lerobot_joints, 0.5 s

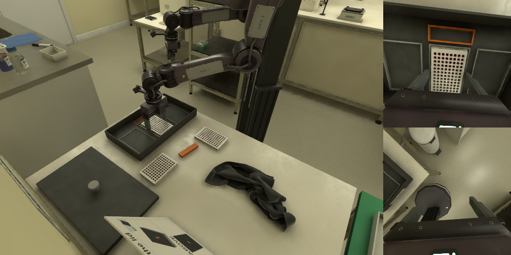R joints -30 -1 3 120 -9 -85 6, 310 -228 142, 7 0 -100, 0 -100 0, 110. L joints 0 -4 -15 75 15 -76 -50, 427 123 33, 0 0 -100, -76 -65 0, 88. Torso joints 945. Base. Camera 429 866 671, -15 -72 -67, -98 21 0
{"right_j1.pos": -30.5, "right_j2.pos": -1.1, "right_j3.pos": 3.0, "right_j4.pos": 119.6, "right_j5.pos": -9.4, "right_j6.pos": -85.0, "right_j7.pos": 6.0, "right_grip.pos": 100, "left_j1.pos": 0.4, "left_j2.pos": -4.0, "left_j3.pos": -14.8, "left_j4.pos": 75.1, "left_j5.pos": 15.4, "left_j6.pos": -76.1, "left_j7.pos": -49.5, "left_grip.pos": 80, "t1.pos": 944.7, "forward.pos": 0.0, "left.pos": 0.0, "turn_left.pos": 0.0}

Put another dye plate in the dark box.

{"right_j1.pos": -30.6, "right_j2.pos": -1.1, "right_j3.pos": 3.0, "right_j4.pos": 119.7, "right_j5.pos": -9.4, "right_j6.pos": -85.0, "right_j7.pos": 6.0, "right_grip.pos": 100, "left_j1.pos": -8.3, "left_j2.pos": 0.5, "left_j3.pos": -16.2, "left_j4.pos": 91.9, "left_j5.pos": 16.4, "left_j6.pos": -83.6, "left_j7.pos": -50.2, "left_grip.pos": 88, "t1.pos": 944.7, "forward.pos": 0.1, "left.pos": 0.1, "turn_left.pos": 0.0}
